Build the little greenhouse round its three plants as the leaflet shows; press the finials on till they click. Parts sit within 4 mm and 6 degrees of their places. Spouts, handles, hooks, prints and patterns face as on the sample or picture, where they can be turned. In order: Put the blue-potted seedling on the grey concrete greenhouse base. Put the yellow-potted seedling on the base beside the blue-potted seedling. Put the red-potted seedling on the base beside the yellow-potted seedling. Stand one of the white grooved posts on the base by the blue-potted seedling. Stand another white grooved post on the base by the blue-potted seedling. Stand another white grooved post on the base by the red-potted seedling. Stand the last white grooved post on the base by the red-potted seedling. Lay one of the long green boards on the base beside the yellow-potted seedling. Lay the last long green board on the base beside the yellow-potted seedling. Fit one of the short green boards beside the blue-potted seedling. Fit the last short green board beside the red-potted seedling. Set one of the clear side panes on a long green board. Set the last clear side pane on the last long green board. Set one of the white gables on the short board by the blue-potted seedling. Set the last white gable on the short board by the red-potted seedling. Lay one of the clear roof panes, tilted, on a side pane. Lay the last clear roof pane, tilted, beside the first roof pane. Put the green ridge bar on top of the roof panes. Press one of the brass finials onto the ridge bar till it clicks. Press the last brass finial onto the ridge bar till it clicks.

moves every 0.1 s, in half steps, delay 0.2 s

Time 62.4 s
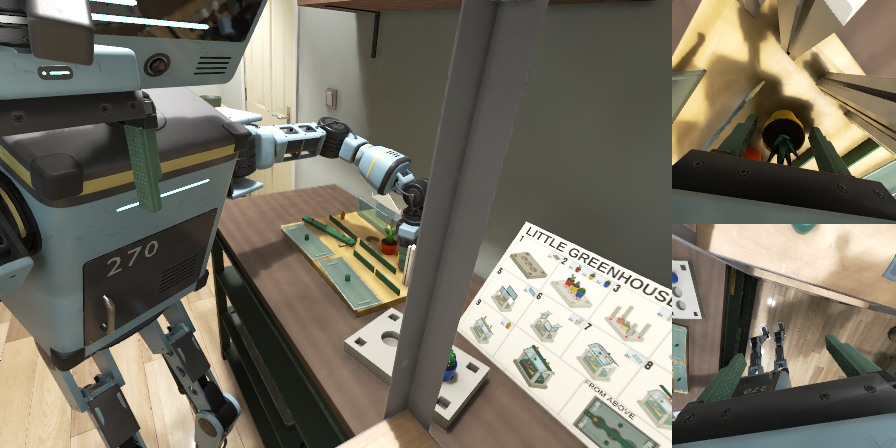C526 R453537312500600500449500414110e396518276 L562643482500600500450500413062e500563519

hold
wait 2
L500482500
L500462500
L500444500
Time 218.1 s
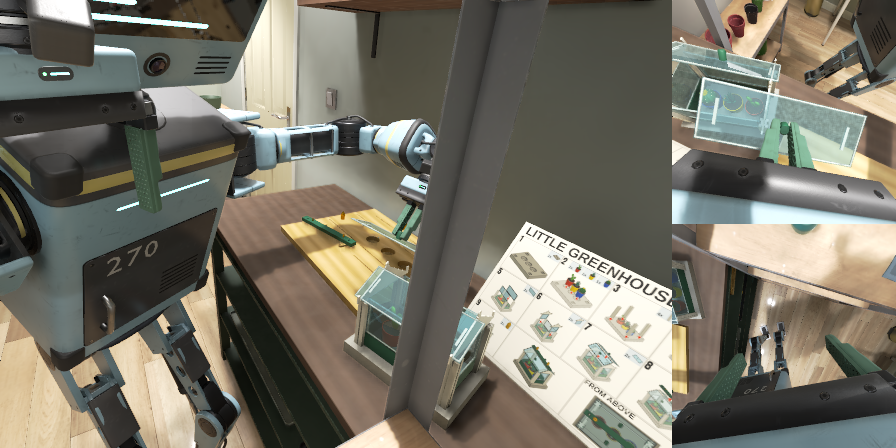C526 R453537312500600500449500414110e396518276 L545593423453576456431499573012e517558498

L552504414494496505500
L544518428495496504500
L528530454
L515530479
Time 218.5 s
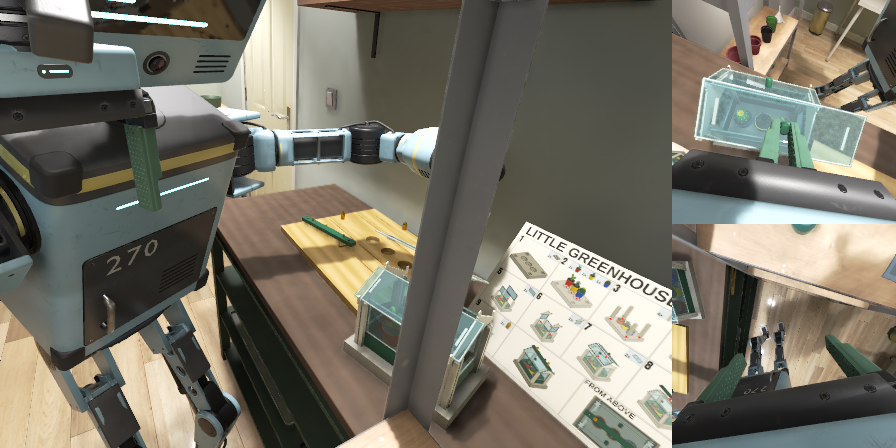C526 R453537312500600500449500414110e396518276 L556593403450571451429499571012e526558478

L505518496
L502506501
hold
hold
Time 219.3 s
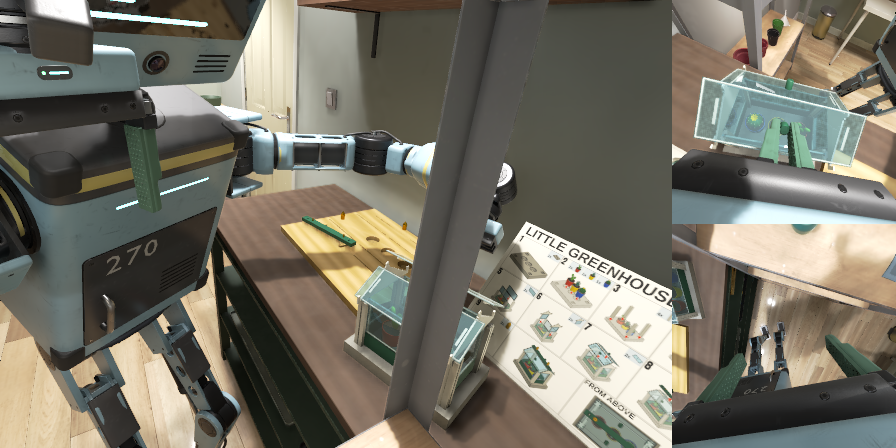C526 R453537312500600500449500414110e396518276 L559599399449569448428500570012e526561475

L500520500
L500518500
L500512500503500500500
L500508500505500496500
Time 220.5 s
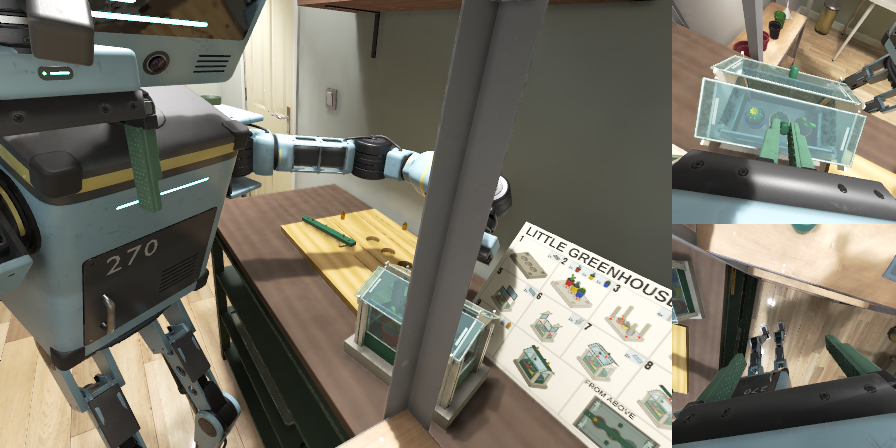C526 R453537312500600500449500414110e396518276 L560606399451572450428500570012e526563475

hold
hold
L500498500
L500482500
L498466503500498500518
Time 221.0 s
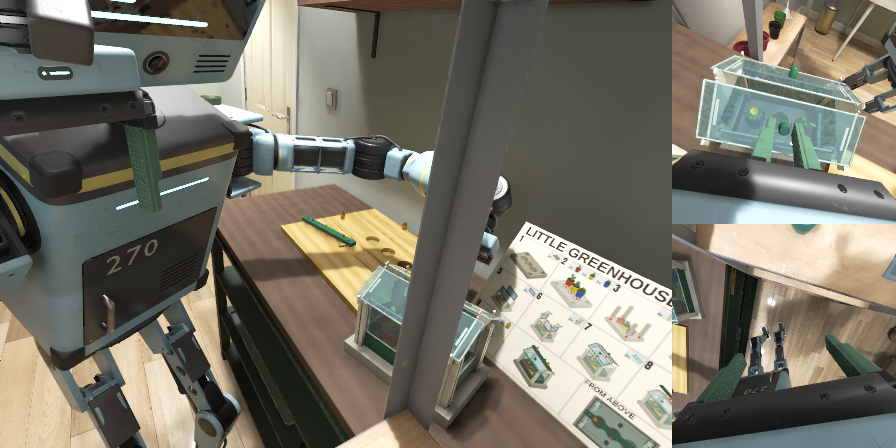C526 R453537312500600500449500414110e396518276 L560606399451572450428500570023e526563475

L488460523501496498500
L478464548505492496500
L468480573507482493500e465478600
L461498590511474491500
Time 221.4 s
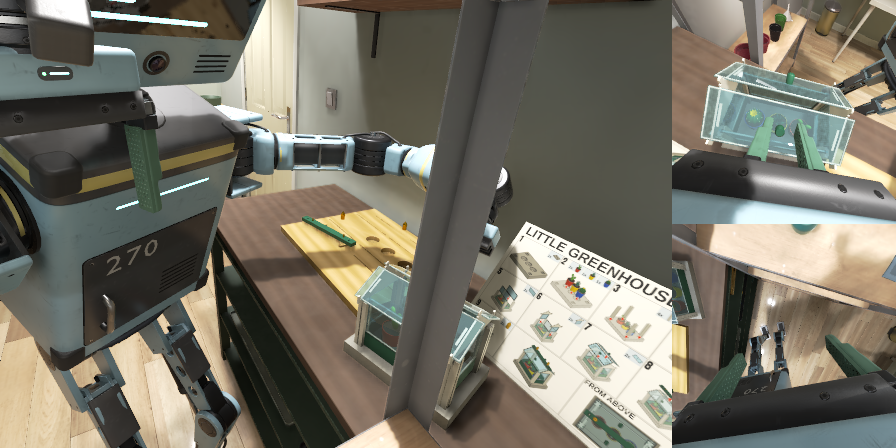C526 R453537312500600500449500414110e396518276 L558599403453573450427500568041e524560482

L456514599515470489500
L459520599518466488500
L460524597520464490500
L460526597521462491500
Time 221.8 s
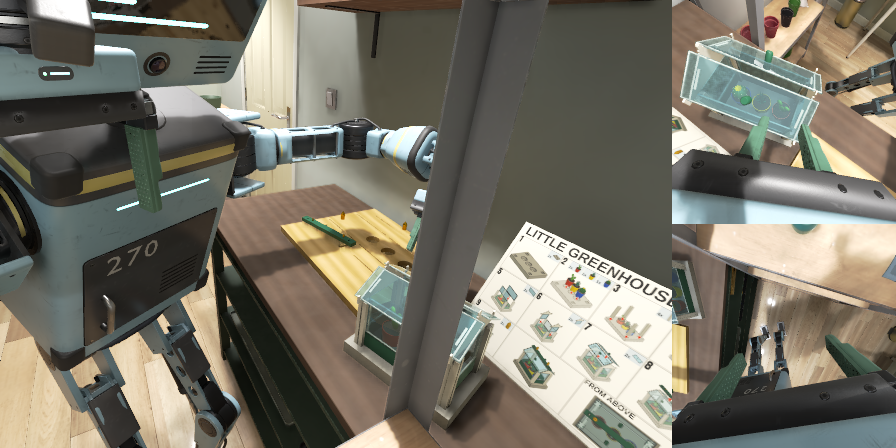C526 R453537312500600500449500414110e396518276 L549599422469581449415500552041e511558507

L459528599523460492500
L459530599525460493500
L458530600525458496500
L458530600527456497500
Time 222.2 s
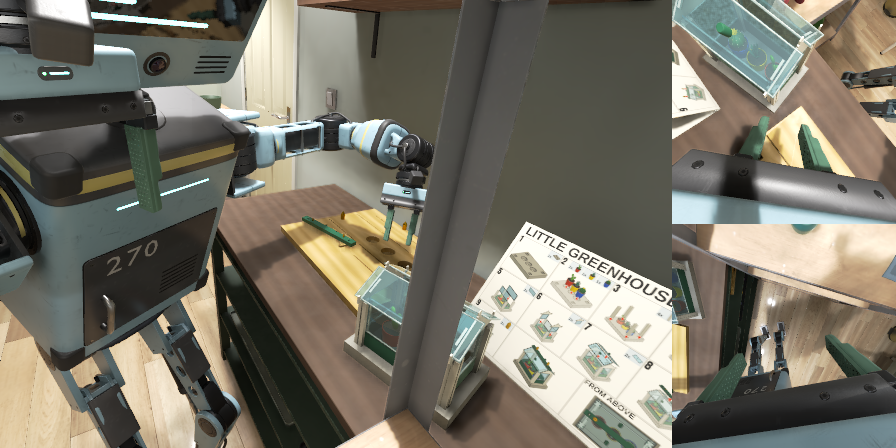C526 R453537312500600500449500414110e396518276 L541605443489590457403500525041e492559525

L457528602527456500500e418512542
L457528602526456501500
L456528603527456504500
L454528602527458507500
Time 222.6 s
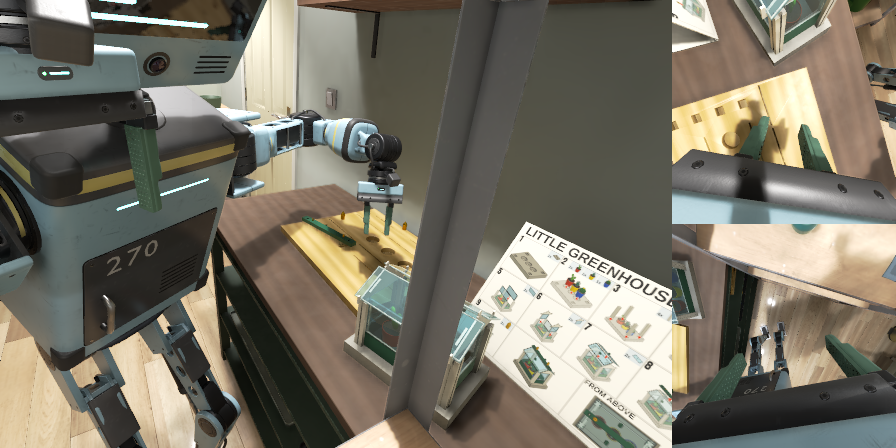C526 R453537312500600500449500414110e396518276 L531611465502597474400500492041e474561534

L454528600524460507500e428498518
L452526598523460509500e432498513
L451526600522462511500e434494510
L451528600522464511500e439490506
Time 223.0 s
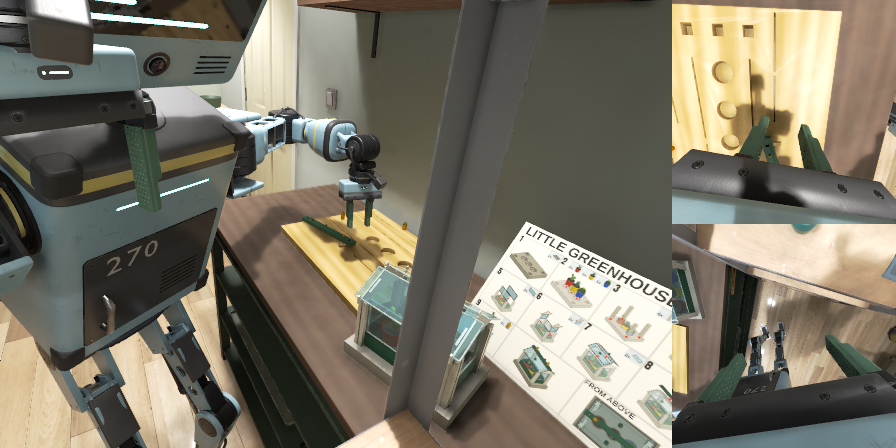C526 R453537312500600500449500414110e396518276 L521617487503600493408500462041e457561538

L452530598519466511500e440488504
L451532596516468512500e444488502
L455530588512474511500e451488500
L460530577509480509500e462490498
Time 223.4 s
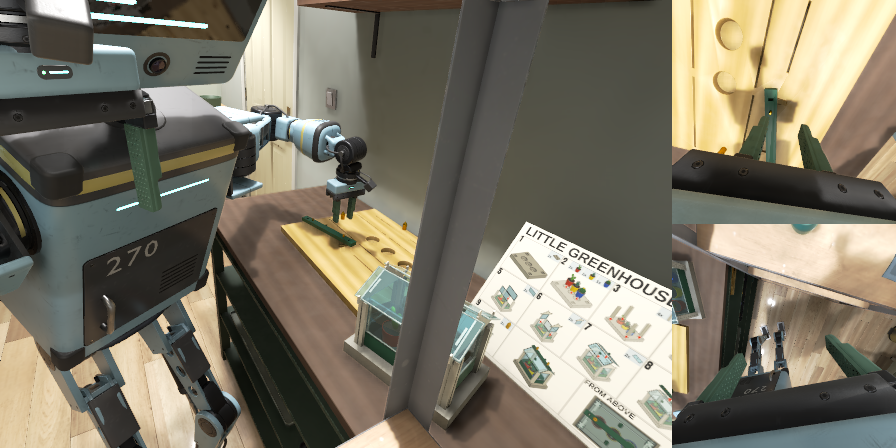C526 R453537312500600500449500414110e396518276 L510623508494600508421500438041e444559539

L473528555507488505500e474496499
L484522533
L492512514
L498504503
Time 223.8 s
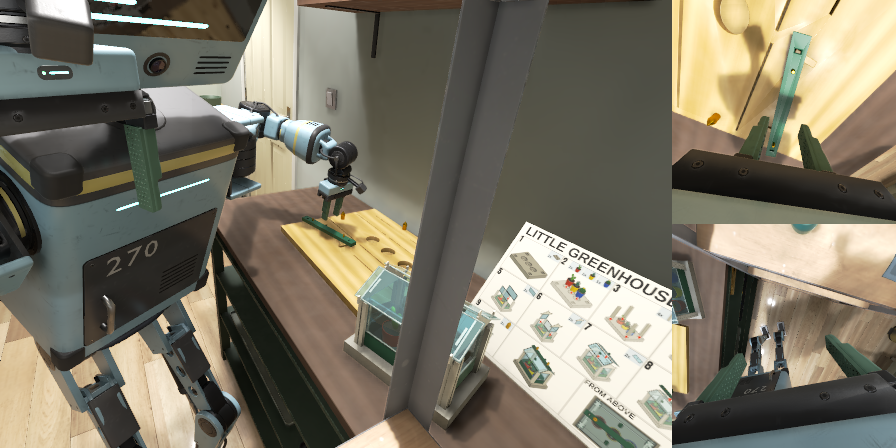C526 R453537312500600500449500414110e396518276 L502629523488598513430500429041e438557539

hold
hold
L501516498
L501534498500502500500
L502546501
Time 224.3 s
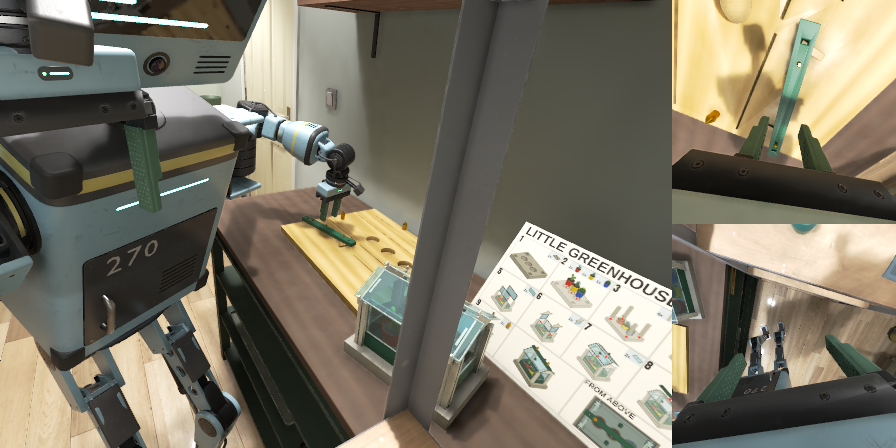C526 R453537312500600500449500414110e396518276 L502630524488598513430501429041e438557539

L501548498e514512500
L501538498e509512501
L500526500e507508500
L500514500
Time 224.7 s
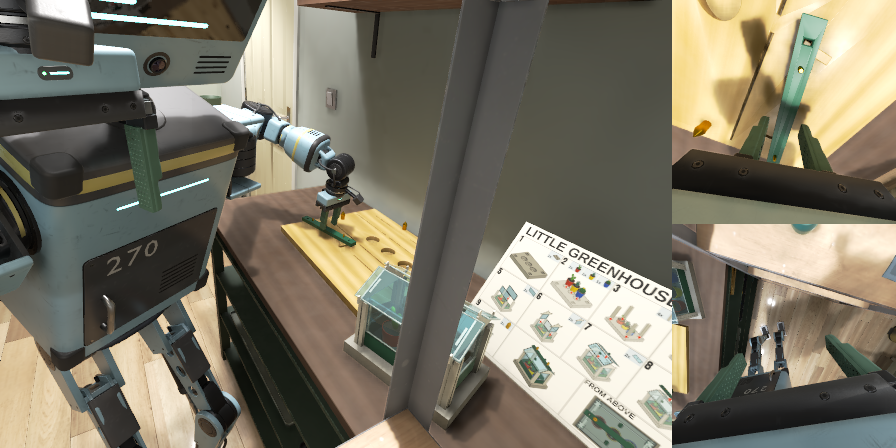C526 R453537312500600500449500414110e396518276 L502640524488598513429500430041e441559539

hold
hold
L500498500500500500474
hold
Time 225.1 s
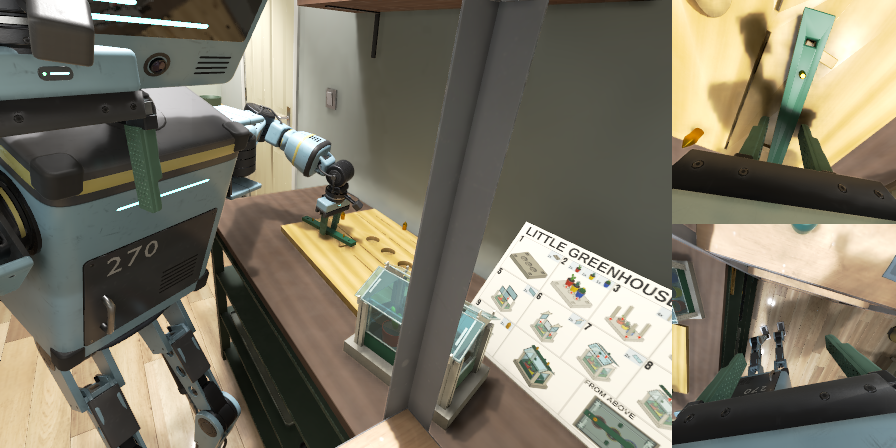C526 R453537312500600500449500414110e396518276 L502643524488598513429501430041e441559539

hold
hold
hold
hold
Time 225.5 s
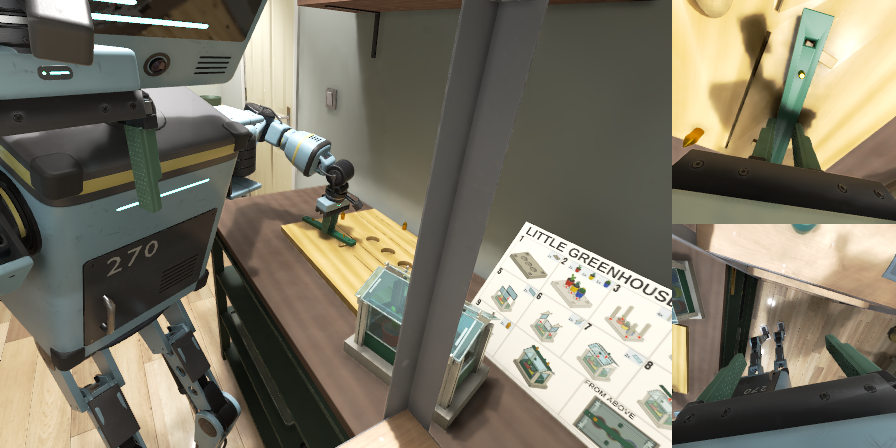C526 R453537312500600500449500414110e396518276 L502642524488598513429501430023e441559539

L501480498
L503456492
L511438471e503498500
L519430450
L527432428
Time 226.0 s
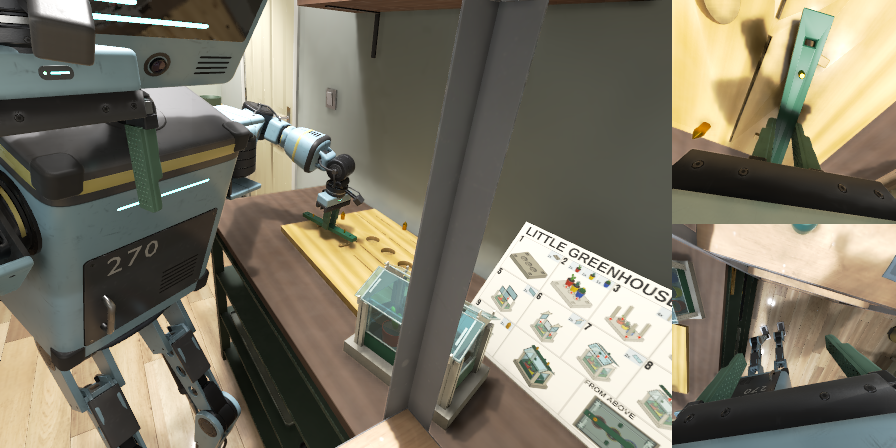C526 R453537312500600500449500414110e396518276 L503634521488598513429501430023e440558539

L532440417
L535450410e580508495
L535456407e589512489
L536460405e595508484
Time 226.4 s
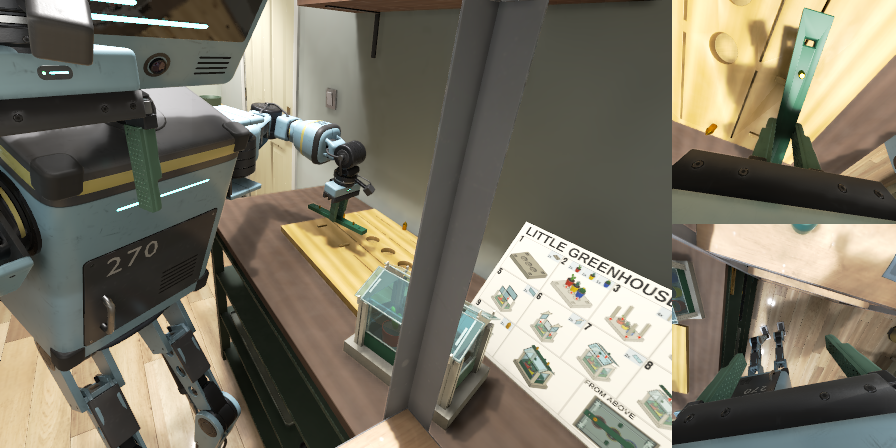C526 R453537312500600500449500414110e396518276 L510621504488598513429501430023e453558539

L536464405e602504474
L538466402e605502467
L538468402500498500500
L535468402
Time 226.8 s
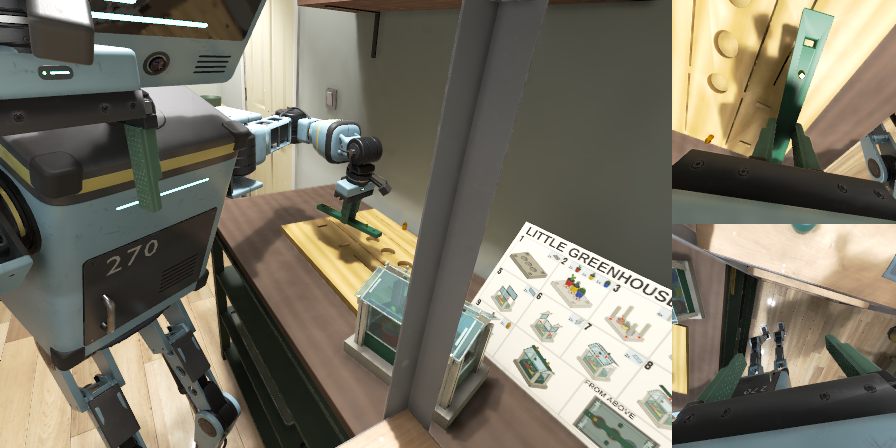C526 R453537312500600500449500414110e396518276 L518613483488598513429501429023e474559534

L536464401
L535468402
L537468403
L535468402e583488422
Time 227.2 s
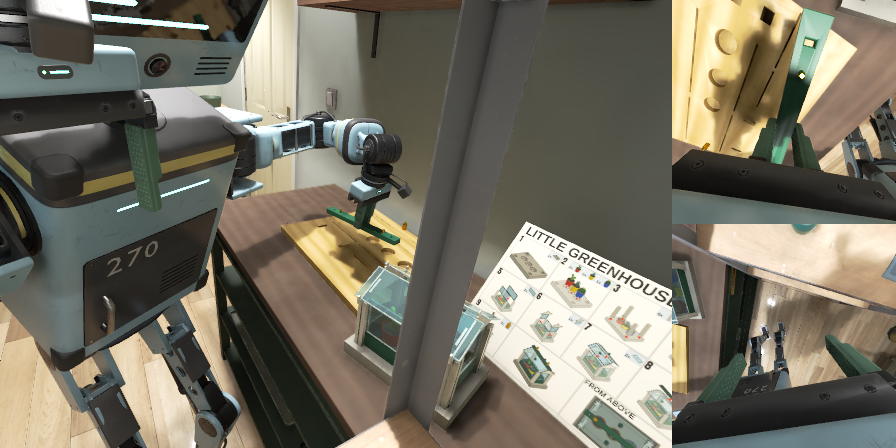C526 R453537312500600500449500414110e396518276 L526606462488598513430501429023e496559522

L536466401e575484419
L535466402e568486416
L535468402e560486413
L535470402e552482410
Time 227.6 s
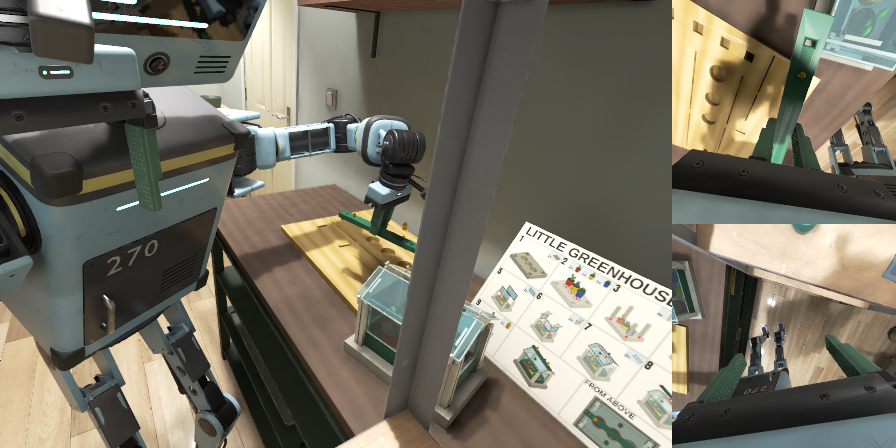C526 R453537312500600500449500414110e396518276 L534599440487598513430500429023e513557504

L535466400e543460405
L534472401e534450404
L535472400498498499500e525446403
L535480400e519458401
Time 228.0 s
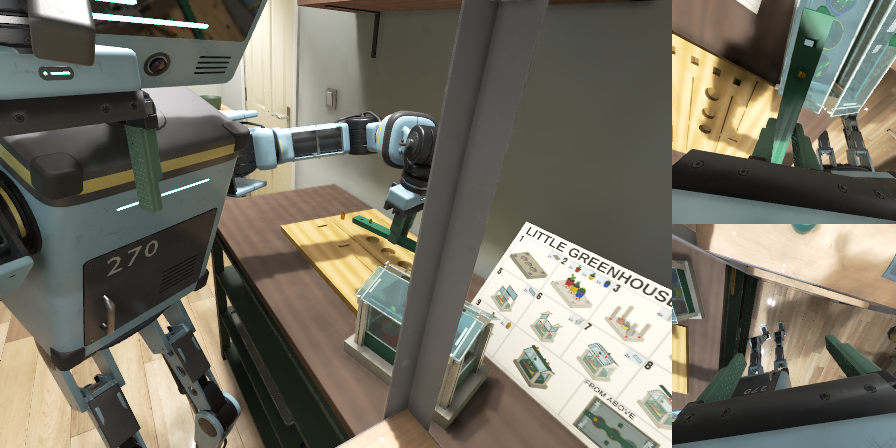C526 R453537312500600500449500414110e396518276 L542592419487598513430500429023e523549483

L536484401e514474397
L532498410e510488404
L526514425
L516524453
